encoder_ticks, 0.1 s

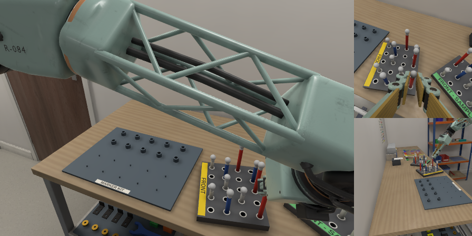R joints 36 60 48 39 81 -107, 978 -422 147, 29 55 -78, 89 -46 0, 17. Torso joints 77. Base. Camera 639 -701 547, 30 82 -48, 94 -33 1
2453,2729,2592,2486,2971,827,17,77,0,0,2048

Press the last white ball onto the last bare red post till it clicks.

2449,2726,2601,2475,2958,826,0,77,0,0,2048
